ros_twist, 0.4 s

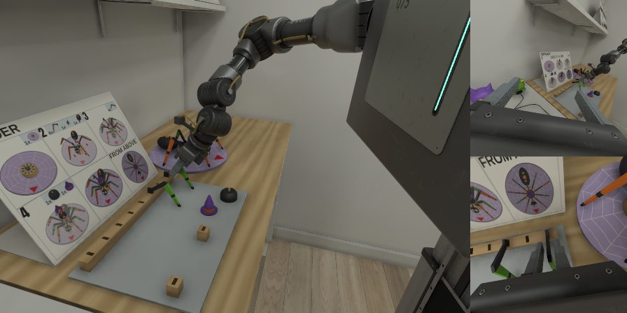R 533 -369 64, 57 -10 -82, -18 -98 0, 20. L 545 293 306, 51 -85 -15, -86 -51 -4, 110. Base. Camera 316 362 485, 5 -90 -44, -100 -8 5

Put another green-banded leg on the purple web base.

right_twist: {linear: {x: -0.002, y: 0.000, z: -0.001}, angular: {x: 0.00, y: 0.00, z: 0.00}}
right_gripper: {position: 0.000}
left_twist: {linear: {x: 0.000, y: 0.000, z: 0.000}, angular: {x: 0.00, y: 0.00, z: 0.00}}
left_gripper: {position: 0.110}
cmd_vel: {linear: {x: 0.000, y: 0.000}, angular: {z: 0.000}}
